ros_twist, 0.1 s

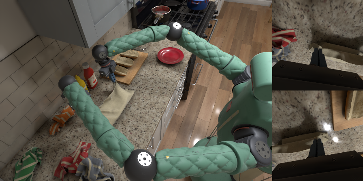R 865 28 566, -23 3 -97, -14 -99 0, 2. L 903 285 567, -24 3 -97, -15 -99 0, 2. Base. Camera 411 681 1366, 27 -58 -76, -94 -33 -8

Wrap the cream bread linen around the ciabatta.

right_twist: {linear: {x: 0.078, y: -0.012, z: -0.143}, angular: {x: 0.01, y: 0.32, z: 0.00}}
right_gripper: {position: 0.002}
left_twist: {linear: {x: 0.078, y: -0.014, z: -0.144}, angular: {x: 0.05, y: 0.33, z: 0.00}}
left_gripper: {position: 0.000}
cmd_vel: {linear: {x: 0.000, y: 0.000}, angular: {z: 0.00}}
